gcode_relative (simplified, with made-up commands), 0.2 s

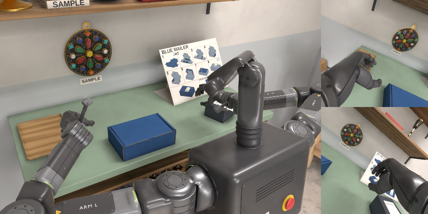R 541 -264 948, 69 5 -72, 72 4 69, 30, tips 15 24 124, 21 69 126, 4 69 125, -12 70 122, -28 72 109. L 575 263 984, 52 -68 -52, -83 -55 -11, 50, tips 15 -14 124, 21 -80 125, 4 -79 126, -12 -80 121, -28 -82 110. Base. Camera -316 526 1569, 72 -48 -51, -54 -84 4

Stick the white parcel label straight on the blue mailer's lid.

T1 G91 G1 X-21.5 Y-41.8 Z-8.6 A0.6 B-4.3 C2.0 S30.4
